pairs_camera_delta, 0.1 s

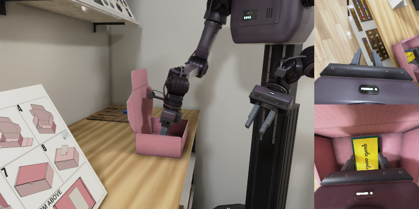R 21 127 918, -25 94 25, 20 -20 96, 69. L 288 65 711, -54 82 -19, -74 -36 57, 32. Base. Camera 1137, 2 -98 -20

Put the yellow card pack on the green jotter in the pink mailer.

R: position x=+0 y=+0 z=+0 rotation rx=-0.1 ry=+0.0 rz=+0.2 grip=+14 | L: position x=+0 y=+0 z=+0
